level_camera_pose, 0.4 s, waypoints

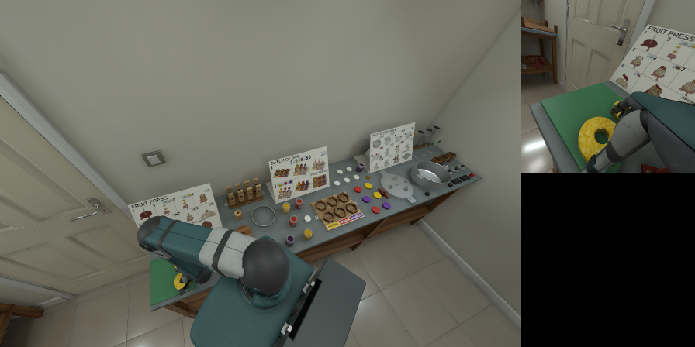R -391 1081 243, -29 92 -26, -68 0 73, 72, tips 15 -12 123, 15 106 124, 6 44 74. Base. Head -53 49. Camera 1125, 0 75 66, 100 0 0
R402770311471592474432500573072t500500500i500500500m500500500 B500500500 E500500

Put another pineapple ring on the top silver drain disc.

R402775311m500500499
